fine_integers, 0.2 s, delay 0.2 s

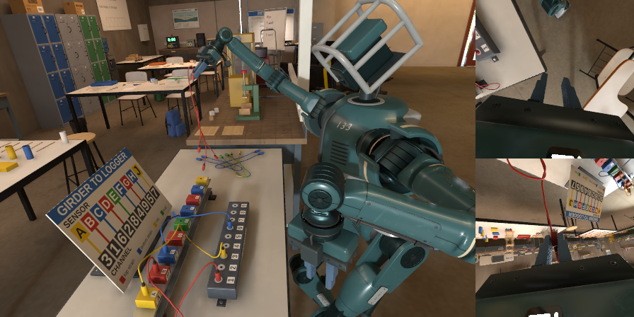R 524 -473 487, 68 33 -66, -44 90 0, 13. L 324 406 225, -7 -6 -100, -64 77 0, 29. Base. Camera 510 788 672, -10 -90 -42, -99 14 -6
52433,-47306,48668,-5168,22404,2310,1265,32381,40576,22508,10356,-28729,501,2864,0,0,0

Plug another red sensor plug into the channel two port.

51750,-45040,57166,-2288,20151,1409,23,32366,40553,22503,10355,-28734,500,2864,-7,-5,-2
